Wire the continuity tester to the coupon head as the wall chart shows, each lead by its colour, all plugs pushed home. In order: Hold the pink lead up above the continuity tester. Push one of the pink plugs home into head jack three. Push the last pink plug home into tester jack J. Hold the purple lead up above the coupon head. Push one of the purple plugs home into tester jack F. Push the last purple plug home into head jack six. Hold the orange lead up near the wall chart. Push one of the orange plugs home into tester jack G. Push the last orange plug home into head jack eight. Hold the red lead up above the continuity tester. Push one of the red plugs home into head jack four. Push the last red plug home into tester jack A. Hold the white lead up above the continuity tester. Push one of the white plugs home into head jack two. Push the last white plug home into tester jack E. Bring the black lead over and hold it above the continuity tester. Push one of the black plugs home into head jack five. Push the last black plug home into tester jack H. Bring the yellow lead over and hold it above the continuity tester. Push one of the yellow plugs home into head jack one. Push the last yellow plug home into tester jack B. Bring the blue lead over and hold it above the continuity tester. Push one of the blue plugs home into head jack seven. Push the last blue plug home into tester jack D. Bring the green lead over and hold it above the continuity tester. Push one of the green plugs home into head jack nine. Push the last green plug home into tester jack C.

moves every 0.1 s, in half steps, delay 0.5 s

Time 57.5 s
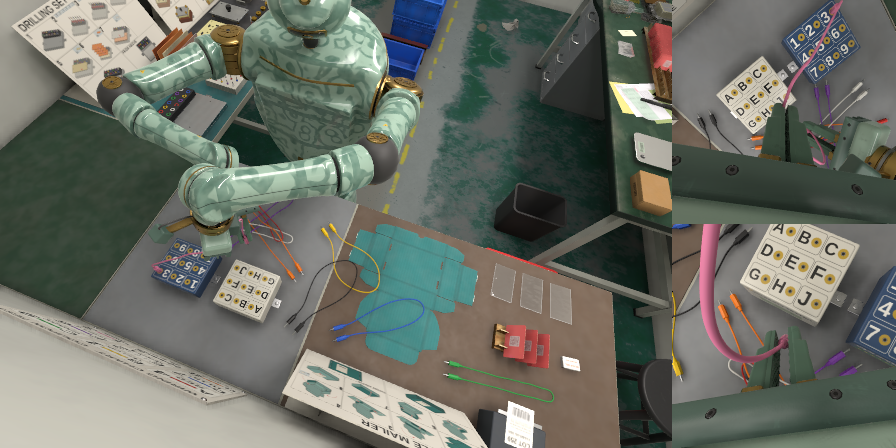C564 R451684327514586452404500471011e383633395 L444659299464593492468496595002e525620338

R495558497499502502500 L462530506497500505500
R499548502 L463530514
R502526501 L476518509
L494506504
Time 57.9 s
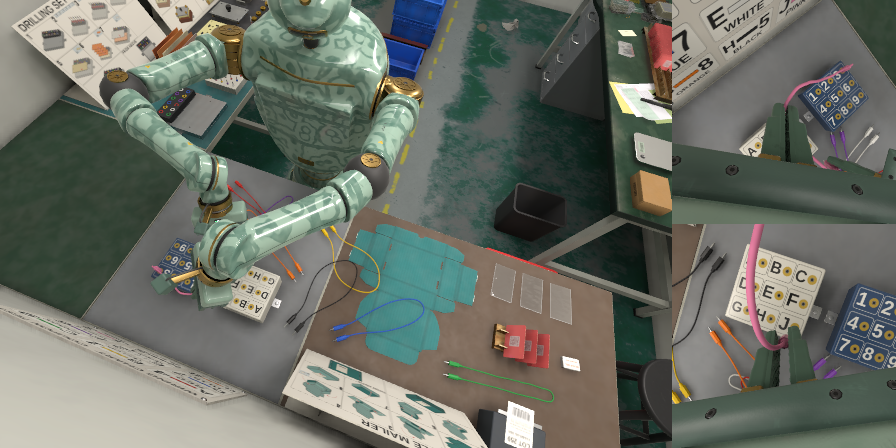C564 R446683316506592461402499482011e392631389 L438662283447584487469495595002e518629339

hold
hold
R499502502
R499510506
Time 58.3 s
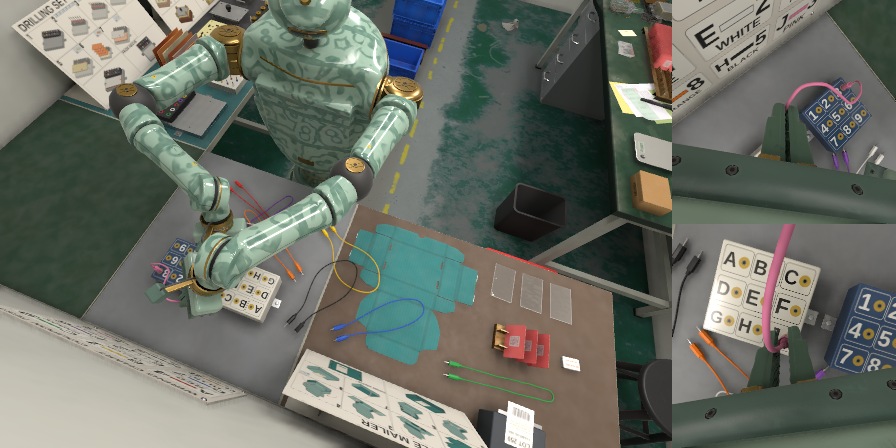C564 R445695314505592462401499484011e392636388 L430669284444582486469495595002e513633341

R502516510501500498500
R503518508
R500518504
R499516502
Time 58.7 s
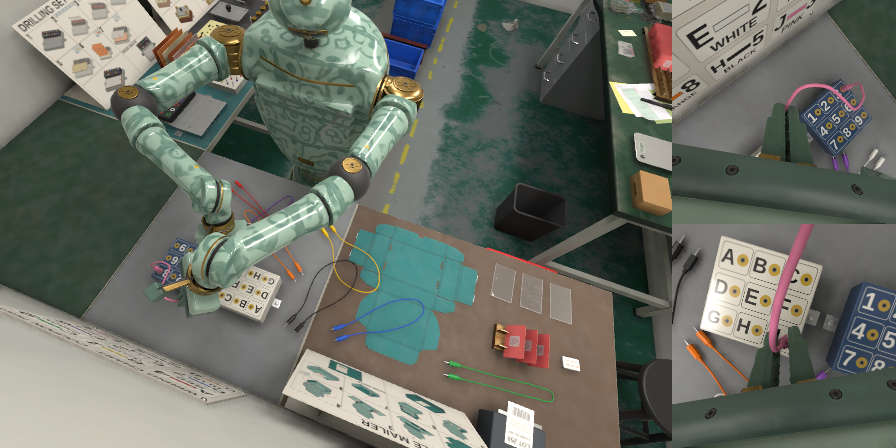C564 R445695314505592461401498484011e392636388 L430669284444582486469495595002e513633341

R502514501
hold
hold
R499504502
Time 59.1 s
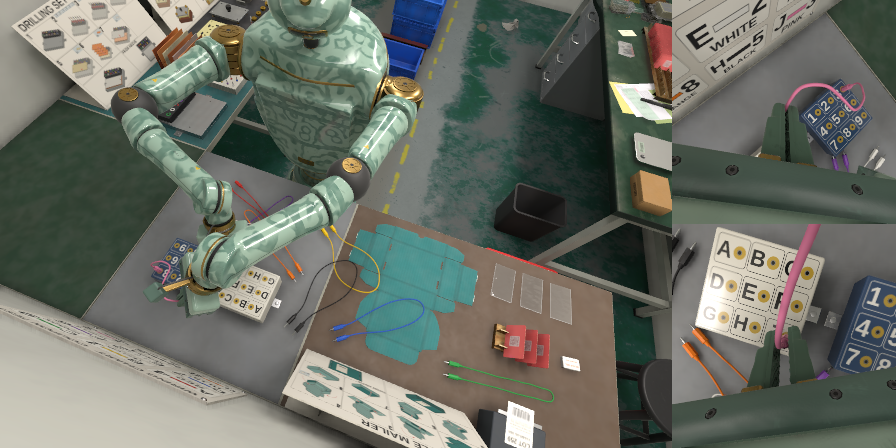C564 R445699315506592462401499484011e391639388 L430669284444582486469495595002e513633341

L499498502
hold
L499498502500500500529
R499506502
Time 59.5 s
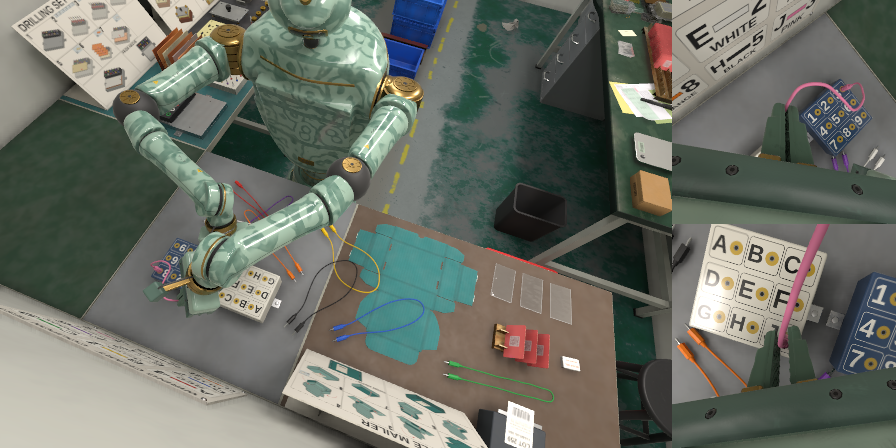C564 R445701315506592462401499484011e391640388 L430669284444582486469495595002e513633341

R499510502
R499514502 L500500500
R499518502
R499522502
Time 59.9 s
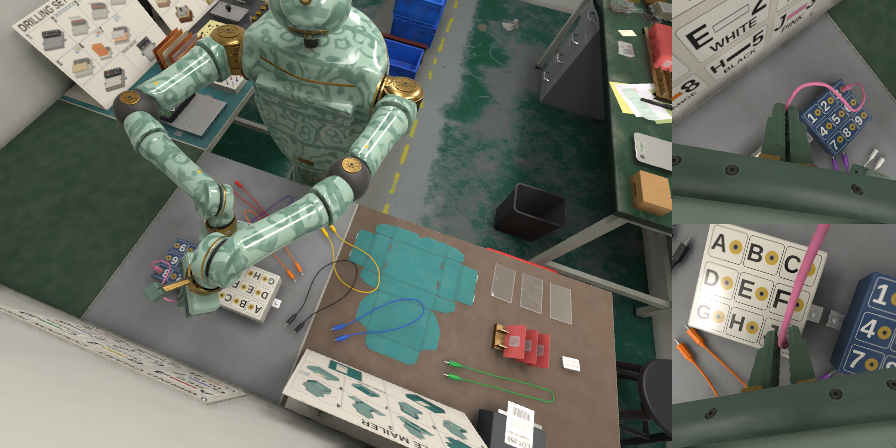C564 R445701315506592461401499484011e391640388 L430669284444582486469495595002e513633341

R499524502 L500498500
R499518502 L506484501
L514470502
L519462502
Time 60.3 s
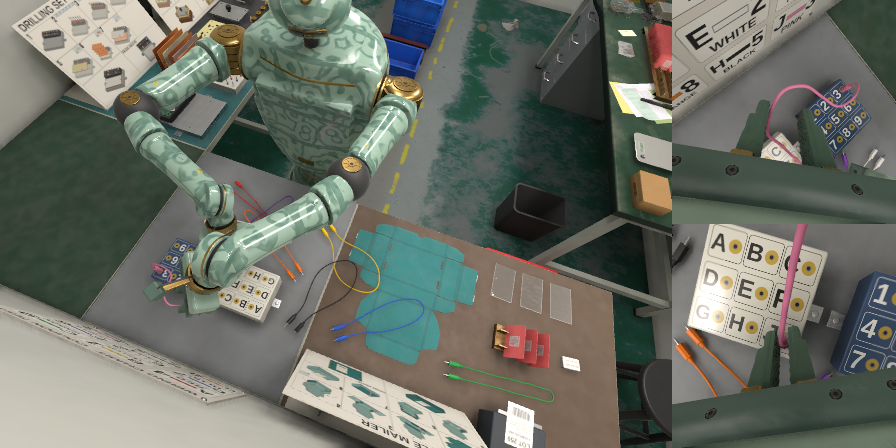C564 R445701315506592461401499484011e391640388 L430669284444582486469495595031e513633341

R499516502 L520460505
R499510502e503512499 L520462505
R499504502 L516464503
R499500502 L510478502
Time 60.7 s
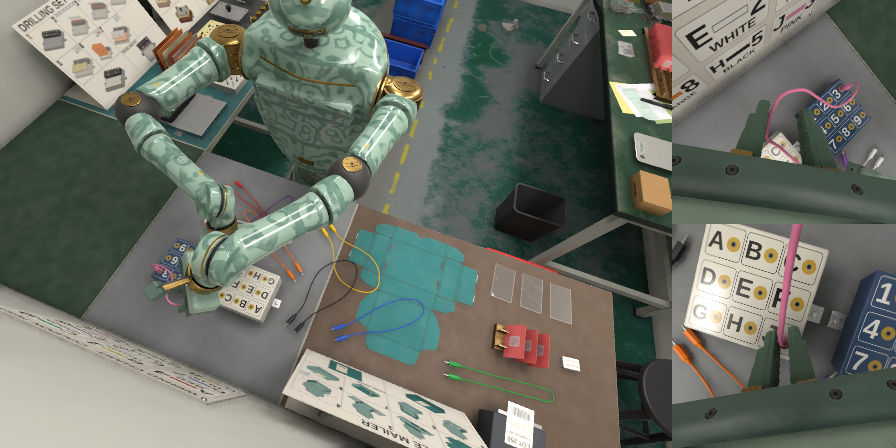C564 R445702315506592461401499484011e391641388 L431667284444582486469495595031e515631340

R499496502
hold
R499494502
hold
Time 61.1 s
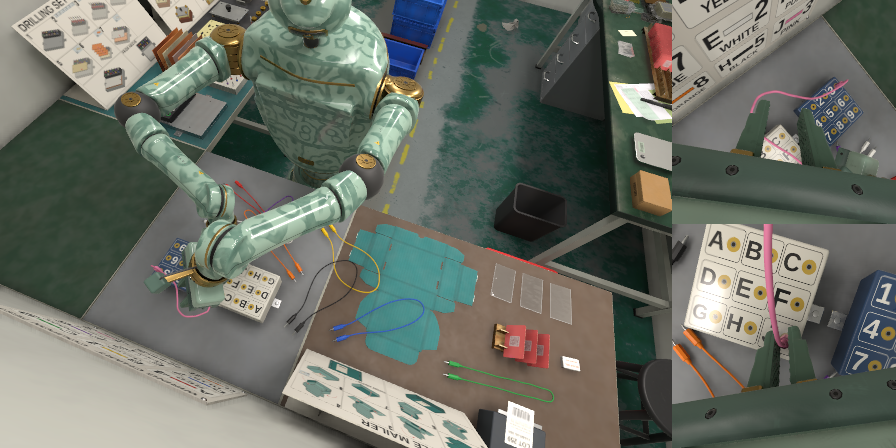C564 R445702315506592461401499484011e391642388 L435658285444582486469495595031e520626339

hold
hold
hold
L498498504
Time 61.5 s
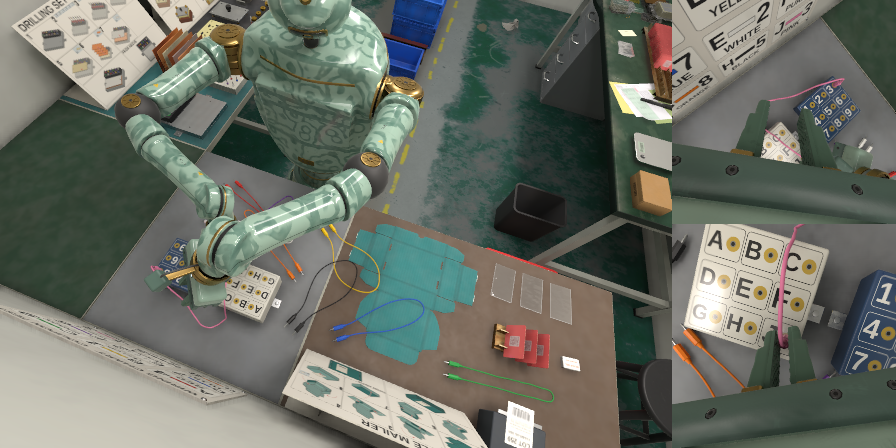C564 R445702315506592462401500484011e391642388 L436657285444582486469495595031e521626339

hold
hold
hold
R499494502499500502510
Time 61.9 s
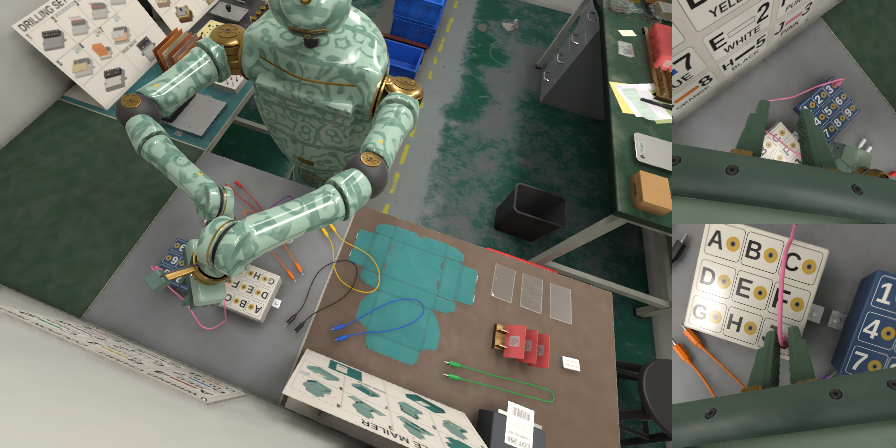C564 R445702315506592462401500484011e391642388 L436657285444582486469495595031e521626339

hold
hold
R501502503500500500500
R501498503 L504500502498502499500
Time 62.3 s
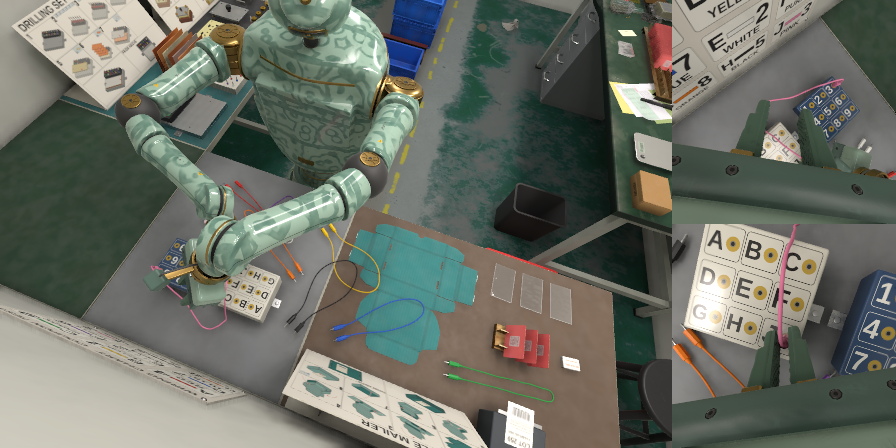C564 R445702315506592462401500484011e391642388 L435657285444582486469495595031e520626339

R499478511 L509502509498510495500
R499452522 L518502519496520489500
R497428539 L525508532492534483500
R501416555 L535514538490544478500
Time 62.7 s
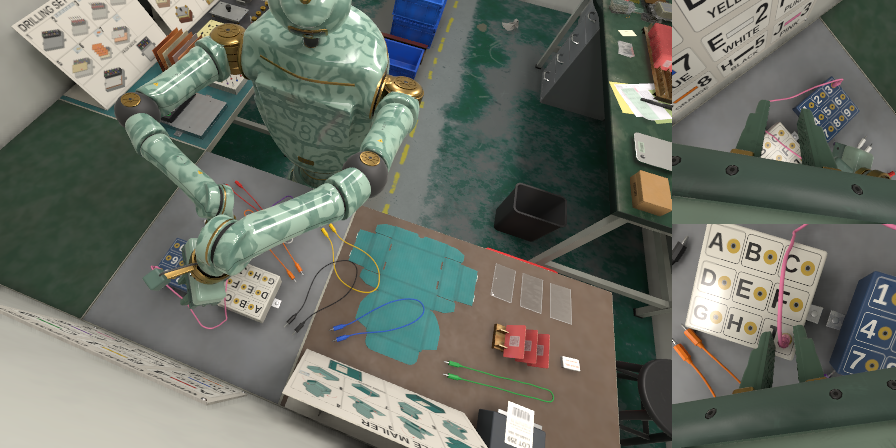C564 R445702315505592462401499484021e391641388 L435657285444582486469495595031e520626339

R520414560503502499500 L540516541490548475500
R542424562504508497500 L542516542490550475500
R553450558510524498500 L542518542490552475500
R552478553516540494500 L543518540490552473500
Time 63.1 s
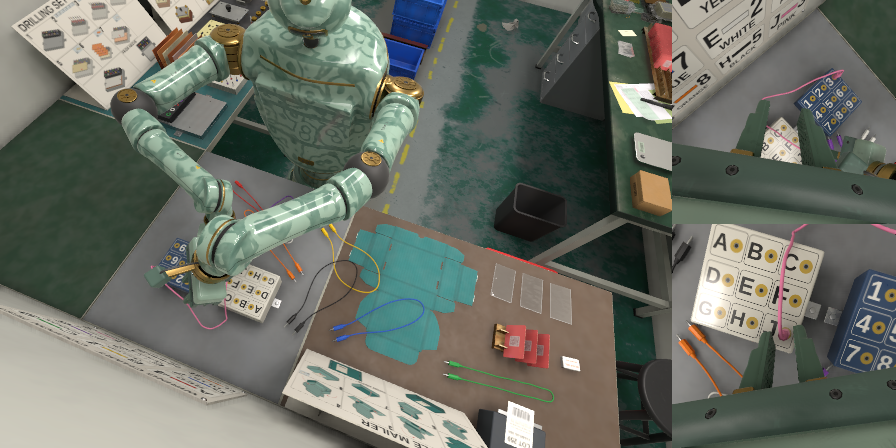C564 R444695318506592461401499484021e388635391 L438657288448585490479499598031e522625338

R551494551519550491500 L542516537490550473500
R549498551521552492500 L541516539492550474500
R547500551521554492500 L543516540490550473500
R550500550521554492500 L544516538490550475500
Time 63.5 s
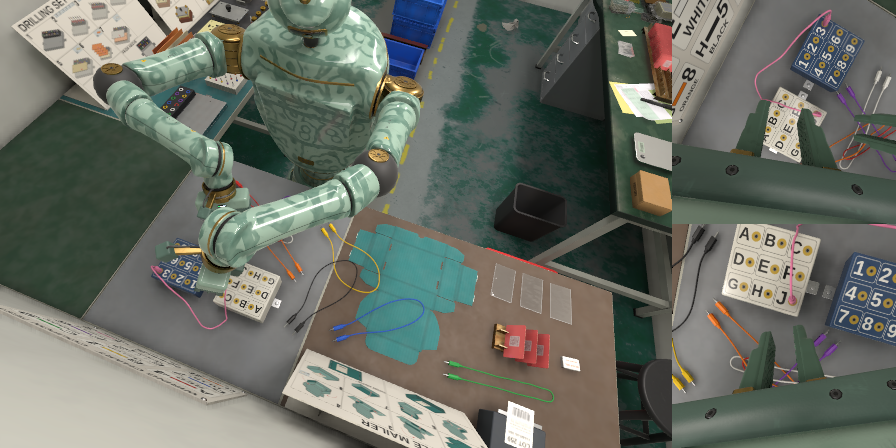C564 R450678331505592462401500489021e388624393 L446661297462592499516507598031e526622338

R550500550521552492500e538512476 L542514537491550481500
R549502551519552491500e533522478 L539514538493552488500
R546510552519548493500 L536514537493552497500
R544522552516542494500 L533512538495552506500
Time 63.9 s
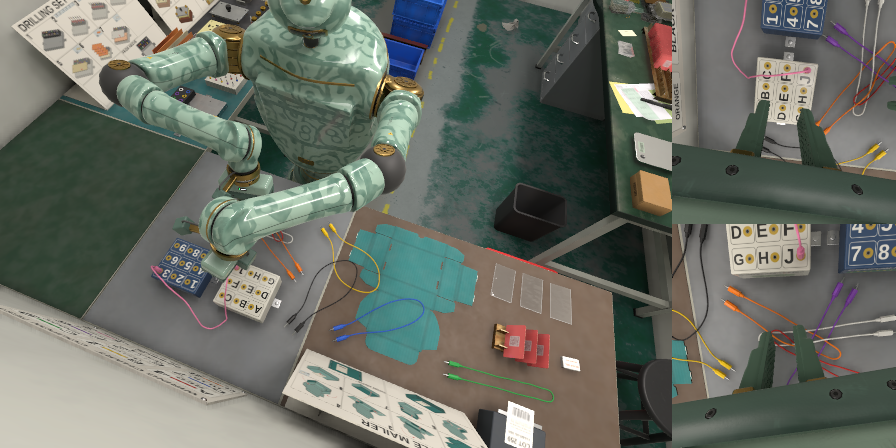C564 R462677344498597478405505531021e397622387 L456666306483599503557507582031e529618338

R539550554511530494500 L532514539499552517500
R532574555506516496500 L532514541501550521500
R525590556503506499500 L532514541502550523500
R519592553 L530512540502552523500
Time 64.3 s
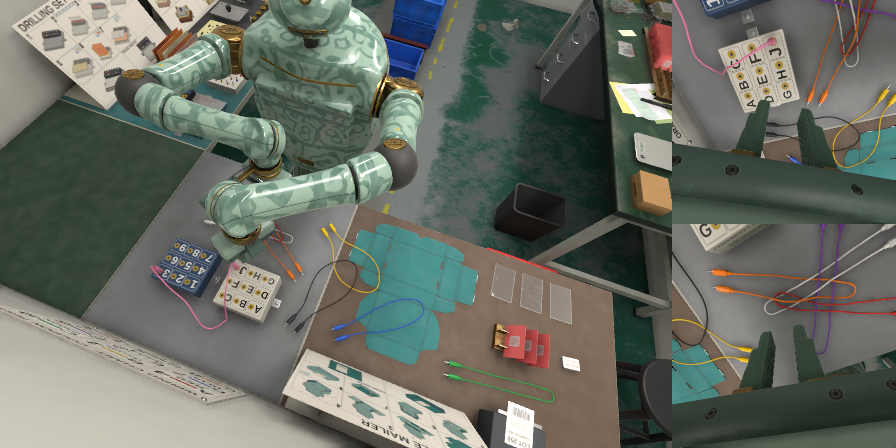C564 R471677353498600492422503562021e405626383 L464669313493600501582505558031e536615337

R515574543 L531512543502552523500
R511550529e505542498 L531512543502552525500
R505524513 L532512541502552525500
R502506505 L532514541502552523500
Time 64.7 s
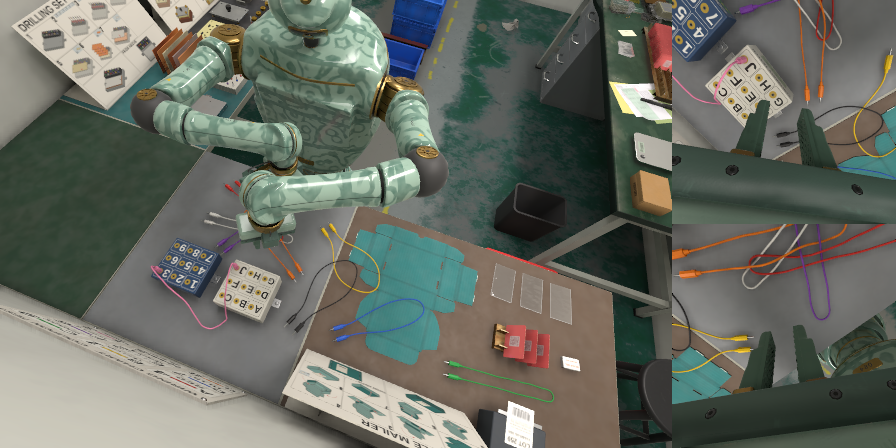C564 R479690365500600500435500576021e408637380 L470672321482598504596517522031e553620335

L529518542503548521500
L526526539502544519500
L514548531502534514500
L498572523500522509500
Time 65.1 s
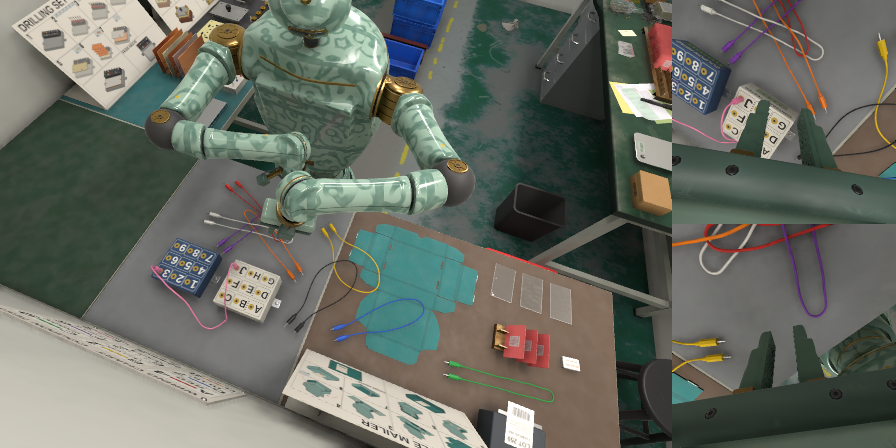C564 R482705373500600500435500576021e409646379 L478675331466593516591536480031e567627335

L485592517500510504500
L479598512
L483582508
L489556504
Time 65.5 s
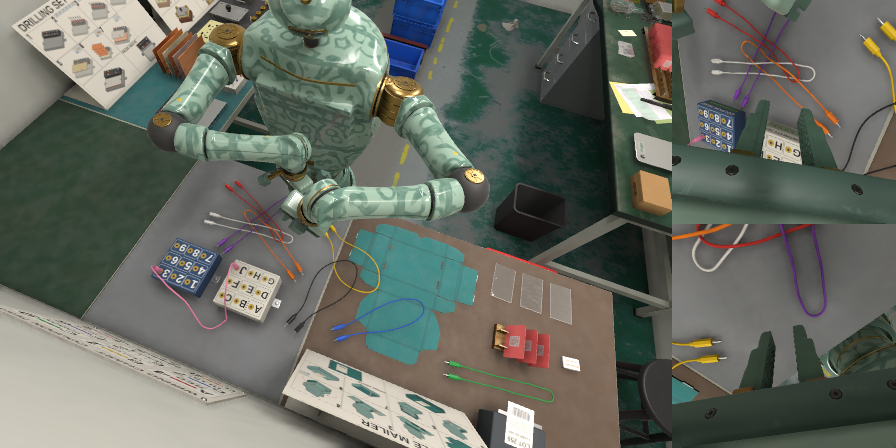C564 R482705373500600500435500576021e409646379 L483680338461588528575548455031e575635337

L495528502
hold
hold
hold
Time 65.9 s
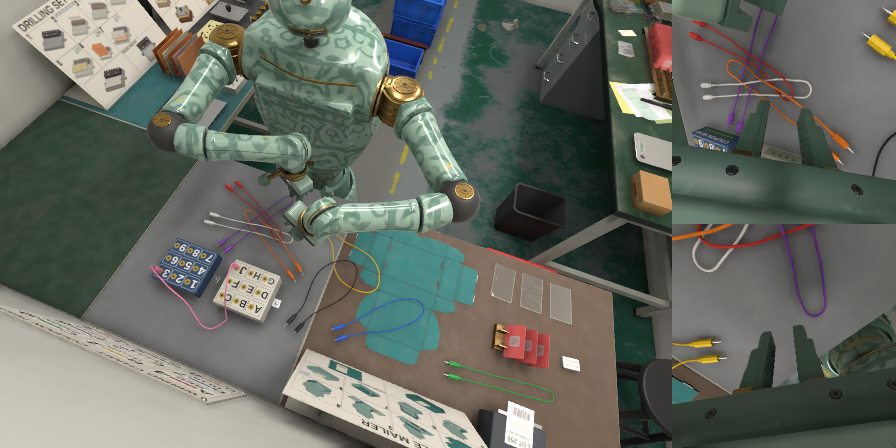C564 R482705373500600500435500576021e409646379 L480700342461587531570550449031e572646335

hold
R500500500
R498500499 L500498500
hold
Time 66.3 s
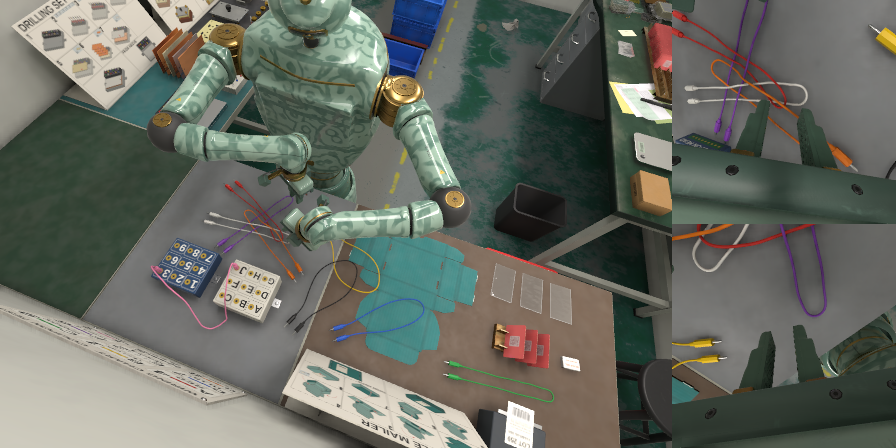C564 R482705373500600500435500576021e409646379 L479706342461587531571550450031e571648335

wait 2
B500496500
B501484500
B501470499
B501463499
L495498502500500500500 B501467499
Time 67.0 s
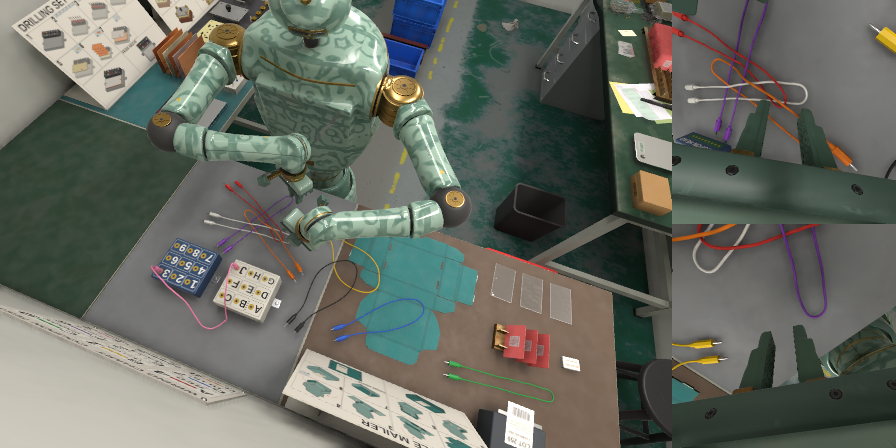C564 R481705373500600500435500576021e409646379 L479705342461587531571550450031e571647335

L503500499 B500479500
R507500499
hold
hold
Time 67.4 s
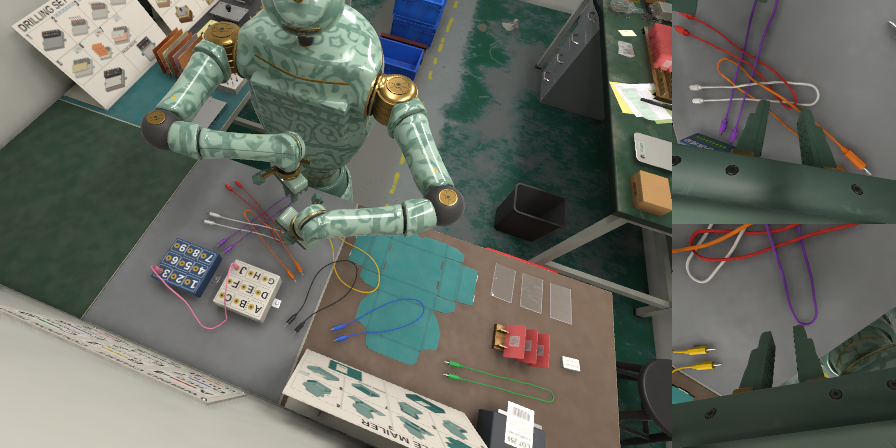C564 R473705375500600500436500576021e398646383 L470706345461587531571550450031e560647338

hold
R497526501500498500492 L495522506500500500470
R498552499 L493544510
R496560498 L491554509
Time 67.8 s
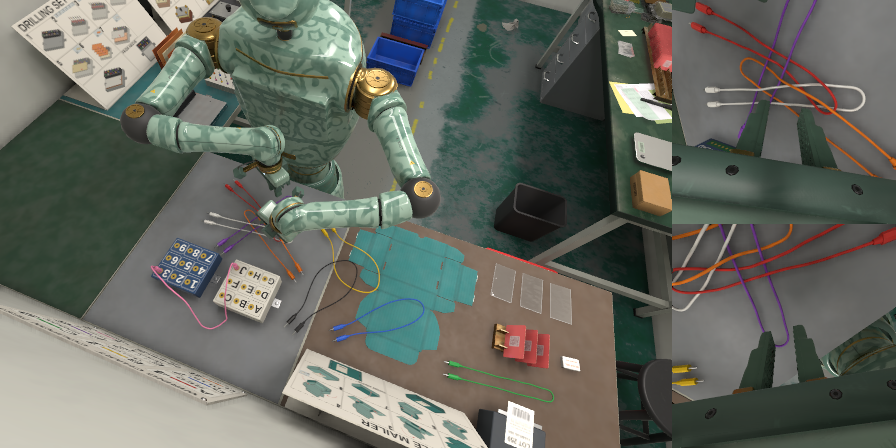C564 R466705378500600500435500576021e394646384 L463706347461587531570550450031e555648340

R496554500501498498500 L492552507
R497540501 L497540507
R500524500 L499524502
R502510501 L500510500
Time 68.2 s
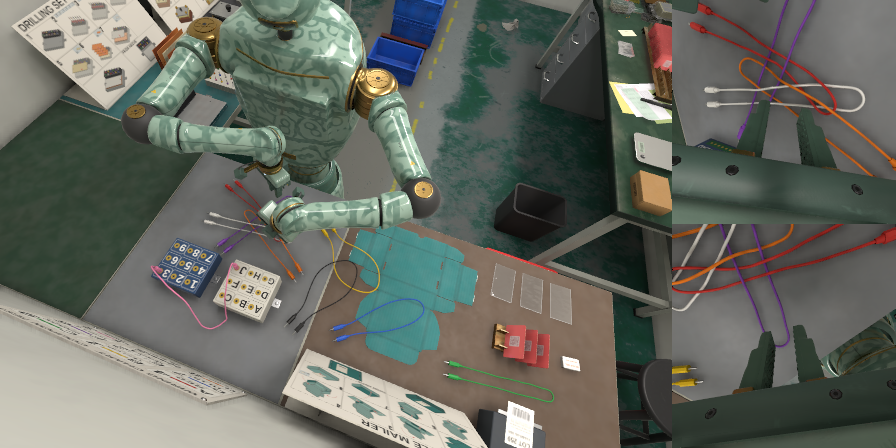C564 R466709378500600500435500576013e393649385 L463709348461587531570550450001e554650340

hold
hold
R499502502
R499504502 L500502500
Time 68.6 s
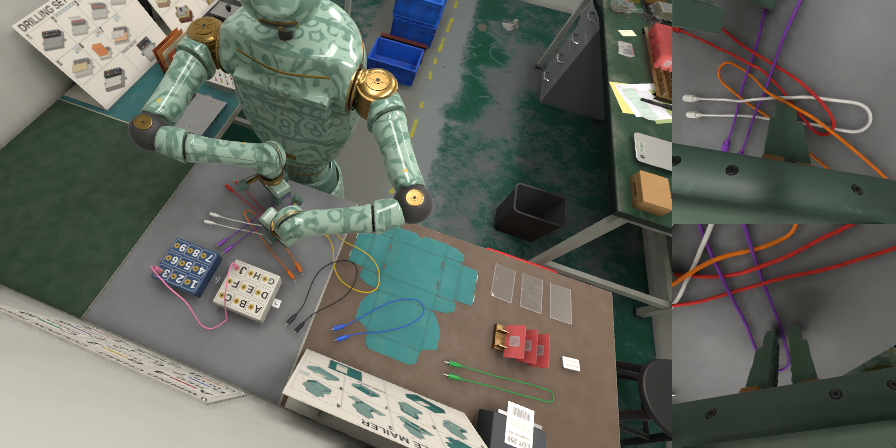C564 R465719378500600500434500575013e393655386 L461719349461587531570550450000e552655340

R499504502
hold
hold
L499502502
L499504502
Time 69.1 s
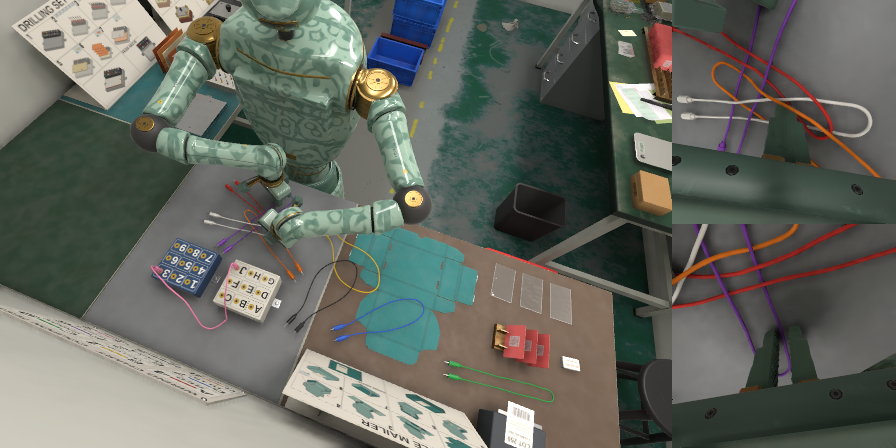C564 R465720378500600500434500575013e393655386 L461720349461587531570550450000e552655340

hold
hold
R500502500500500500487
hold
R500500500500500500503 L500500500
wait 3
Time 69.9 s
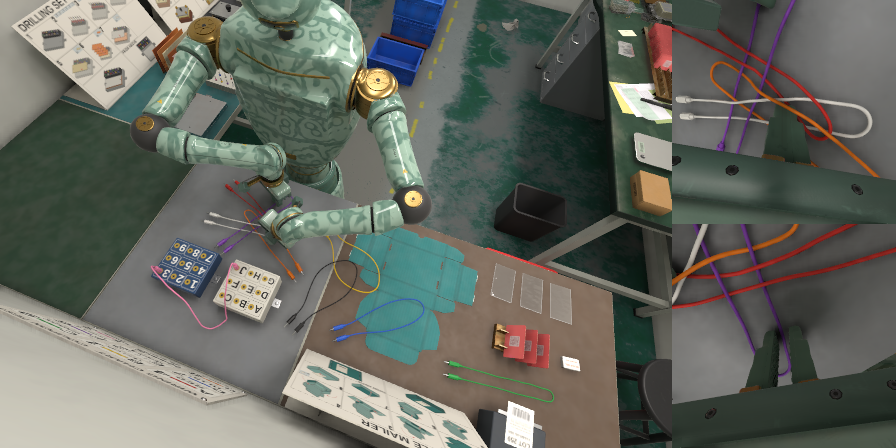C564 R465720378500600500434501575005e393655386 L461720349461587531570550450000e552655340

hold
R500498500500500500516
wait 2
R499488502
R499472502
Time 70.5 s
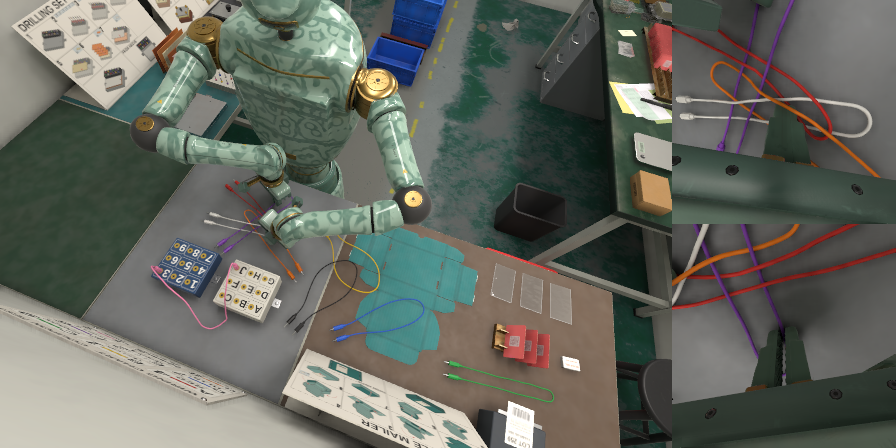C564 R465720378500600500434501575006e393655386 L461720349461587531570550450000e552655340

R500454500
R503440499
R502444501
R500458500
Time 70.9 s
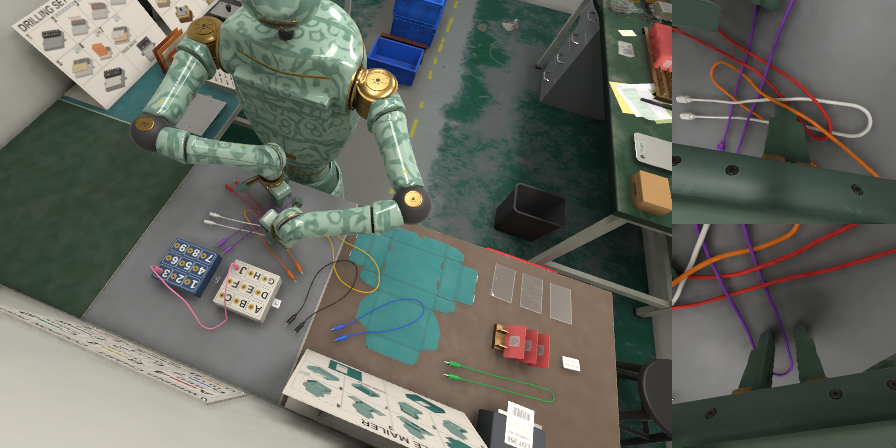C564 R465720378500600500434500575022e393654386 L461720349461587531570550450000e552655340

R500474500
hold
hold
R498502499500500500491
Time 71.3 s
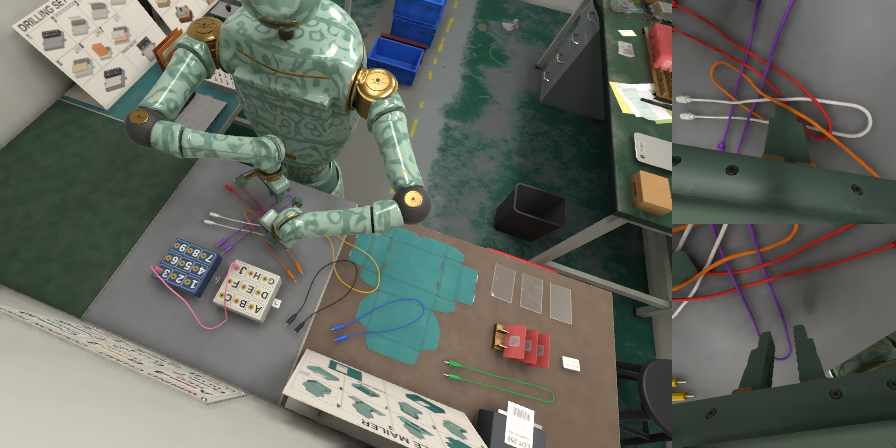C564 R465709377501600499434501575022e393647385 L461720349461587531570550450000e552655340

R494516495500494500500
R487532490500488500500
R483544485500486500500
R483550485500486500500
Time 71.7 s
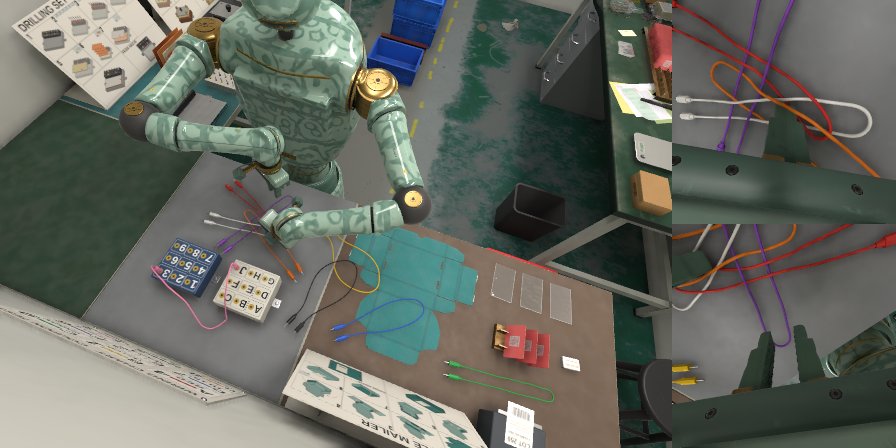C564 R465705378500600500434501575022e393645385 L461720349461586531570550450000e552655340

R489544490500490500500
R496534498e501526503
R500524500
R500516500
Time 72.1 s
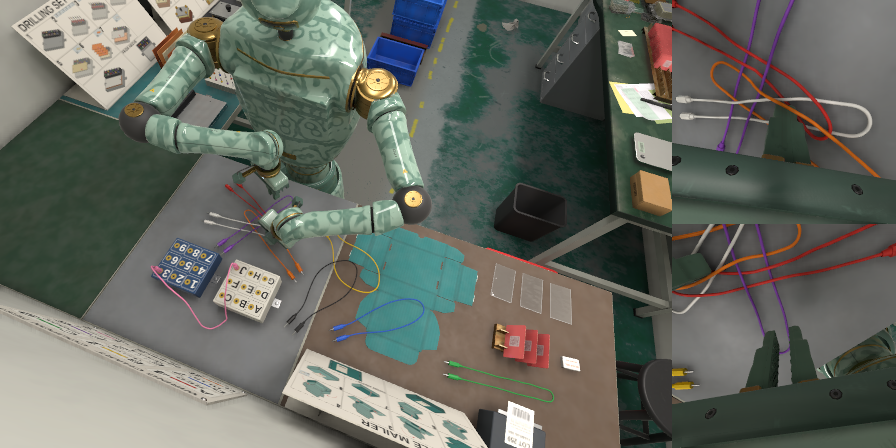C564 R463711375500600500429500570013e391647386 L461720349461587531570550450000e552655340

hold
hold
hold
R500500500
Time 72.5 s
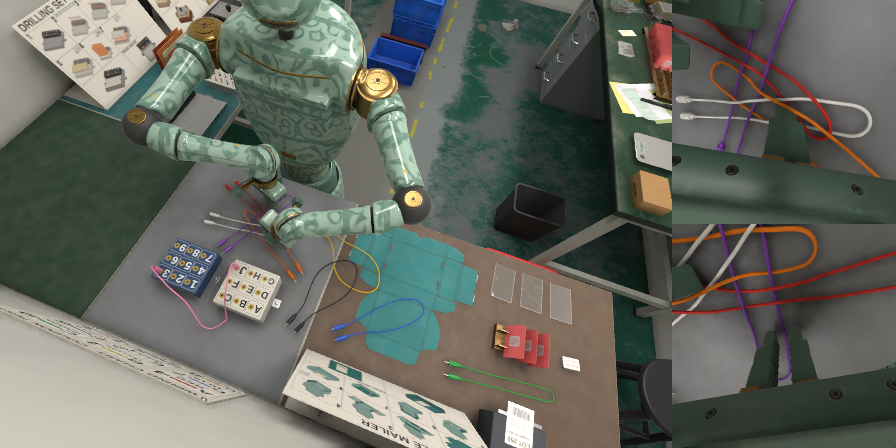C564 R461719374500600500426500567013e390652386 L461720349461587531570550450000e552655340

hold
R499502502
R499504502
hold
hold
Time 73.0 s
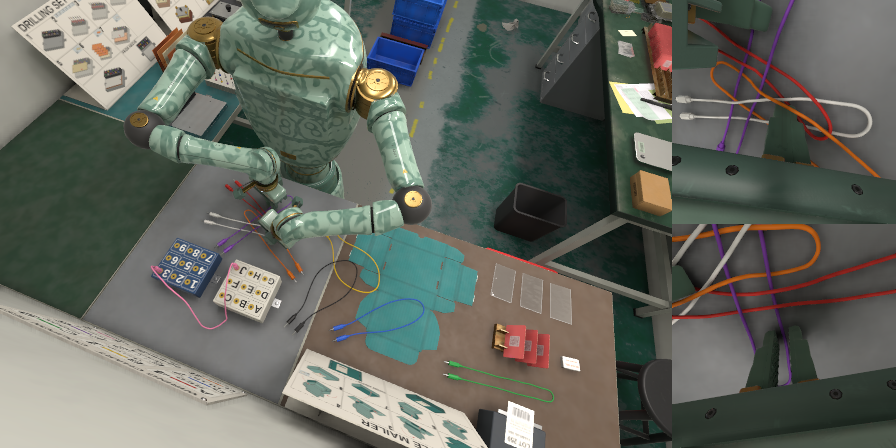C564 R461720374500600500426500567013e390653386 L461720349461587531570550450000e552655340

R500504500502500501487
R500502500
R499502502
hold
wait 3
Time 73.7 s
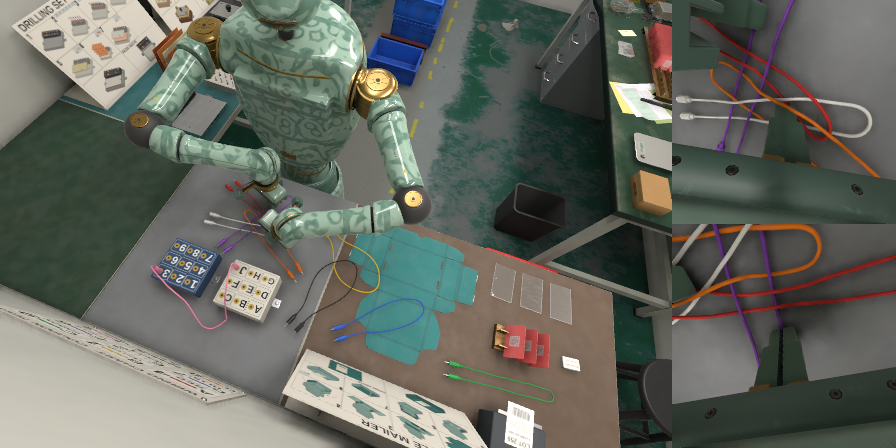C564 R461720374500600500426500567001e391653386 L461720349461586531570550450000e552655340

L502482496
L506466492
L518466491
L527478490
L527494495
L523508498
L514520498
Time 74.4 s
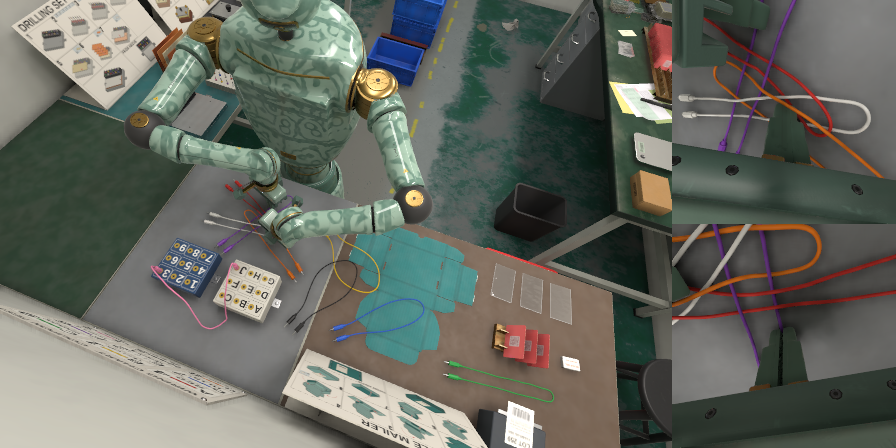C564 R461720374500600500426500567001e391653386 L462717348460587531570550450000e553654340

L504526500
L499524502
L499518502
L500510500
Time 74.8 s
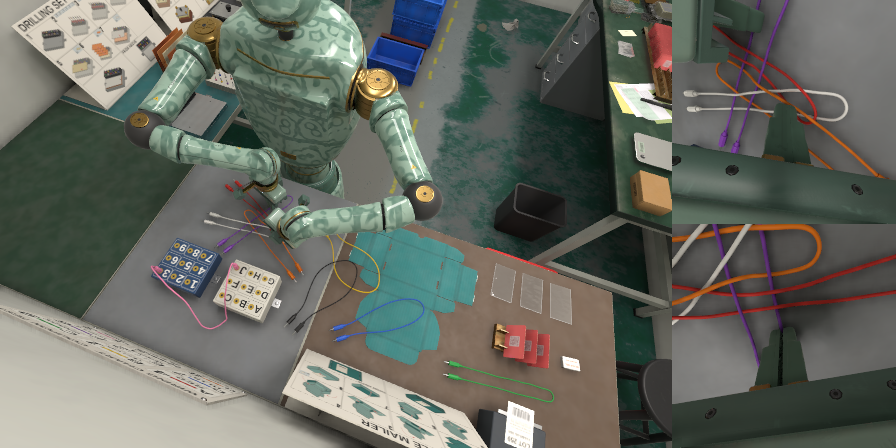C564 R461720374500600500426500567001e391653386 L467715347460587531570550450000e558652342

hold
hold
R499498502
R501478503500500500500 L500502500
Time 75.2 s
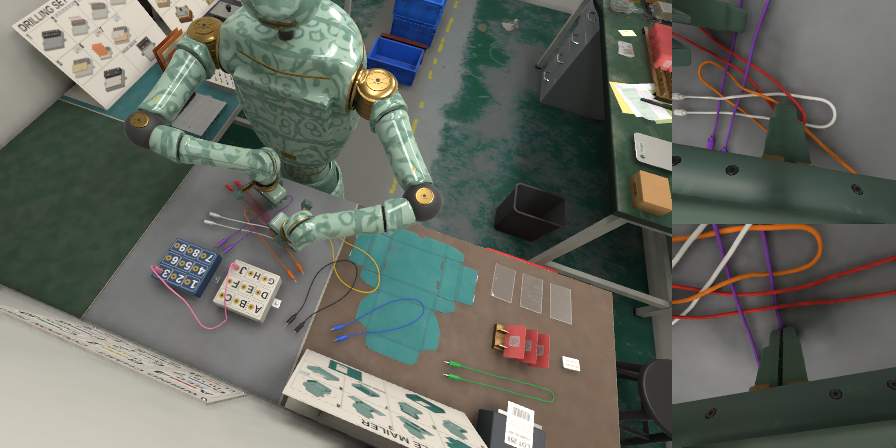C564 R461720374500600500426500567001e391653386 L468720347461587531570550450000e558655342

R502454501 L500504500
R505434504
R506424505
R507420508
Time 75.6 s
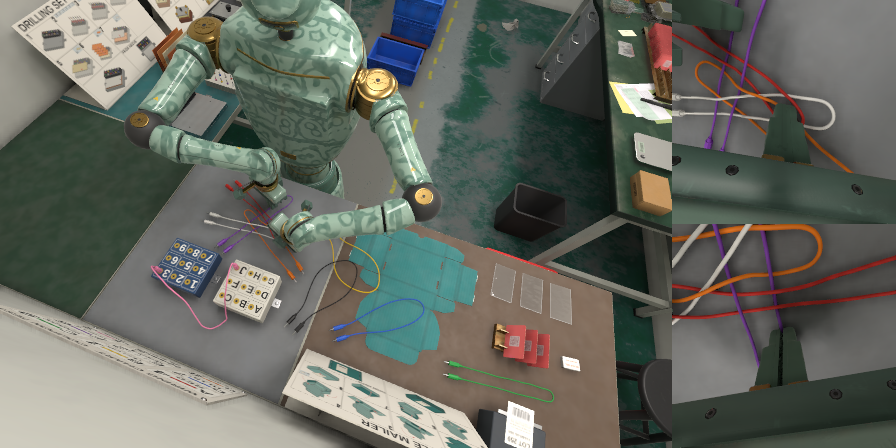C564 R461720374500600500426500567001e391653386 L468720347461586531570550450000e558655342

R507420508e503458499
R506420505
R503420504
R501420503
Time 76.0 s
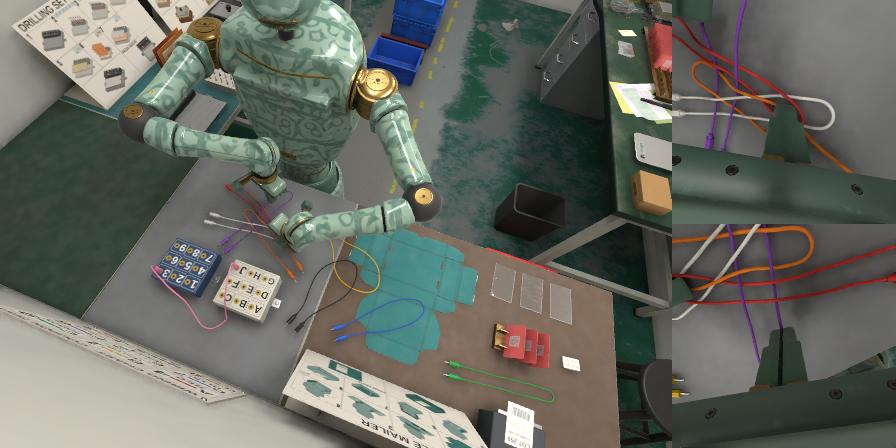C564 R462707375500600500426500567001e390644386 L468720347461586531570550450000e558655342

R497420501
R496420498
R495418496
R495418496500502500500
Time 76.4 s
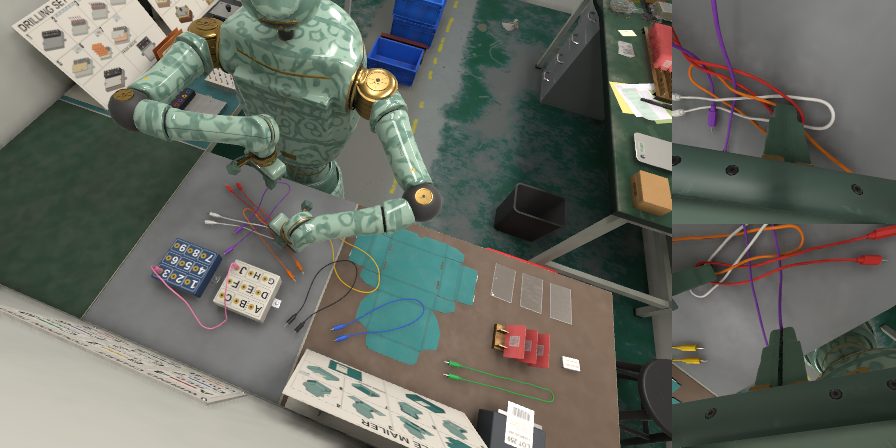C564 R463687376500600500426500567001e391634386 L468720347460586531570550450000e558655342

R495420496500504500500e500458513
R492420494500508500500
R491420491500512500500
R487420490500516500500
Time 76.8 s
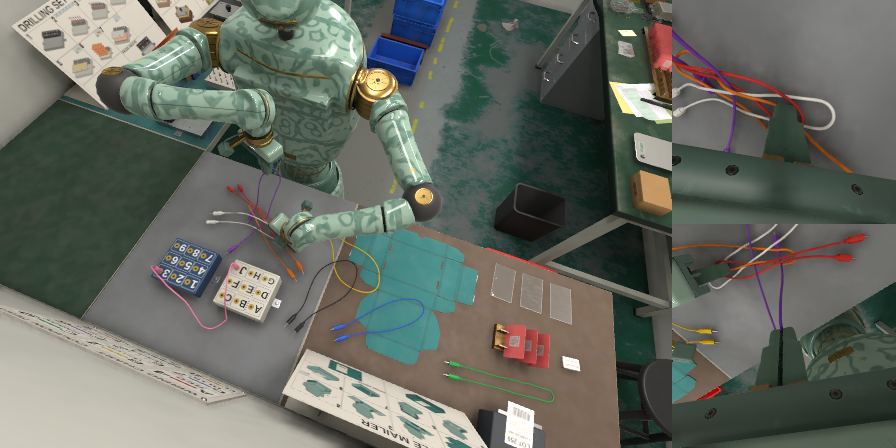C564 R463670376500600500426500567001e391622388 L468720347460586531570550450000e558655342

R484418486500520500500
R482418483500524500500
R480418482499528502500
R480420482499530502500
